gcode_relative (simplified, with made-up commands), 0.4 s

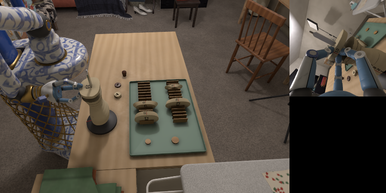R 258 -290 239, 100 -1 4, 4 1 -100, 10, tips 0 -19 146, 9 7 144, -7 7 143. Base. Camera 475 -846 803, 5 66 -75, 100 -8 0

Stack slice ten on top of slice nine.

G91 G1 X0.0 Y0.0 Z0.0 A0.0 B0.0 C0.0 S10.5
M100 (thumb) 0.0 -21.0 10.9
M100 (index) -0.5 11.7 2.6
M100 (middle) 0.0 13.2 3.1
